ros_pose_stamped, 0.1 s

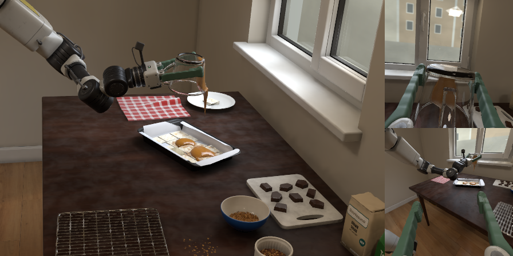R 422 -83 292, 7 98 -17, 99 -5 11, 124. L 724 580 315, 75 62 23, 65 -76 -8, 105. Camera 1495 -806 794, -44 80 -40, 86 51 6
right_pose: {position: {x: 0.4217, y: -0.0826, z: 0.2921}, orientation: {x: -0.529, y: -0.553, z: -0.496, w: 0.410}}
right_gripper: {position: 0.1240}
left_pose: {position: {x: 0.7241, y: 0.5804, z: 0.3150}, orientation: {x: -0.592, y: -0.184, z: -0.727, w: 0.294}}
left_gripper: {position: 0.1050}

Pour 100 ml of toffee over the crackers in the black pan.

right_pose: {position: {x: 0.4212, y: -0.0829, z: 0.2922}, orientation: {x: -0.529, y: -0.552, z: -0.496, w: 0.410}}
left_pose: {position: {x: 0.7233, y: 0.5654, z: 0.3338}, orientation: {x: -0.565, y: -0.122, z: -0.734, w: 0.358}}
left_gripper: {position: 0.0959}
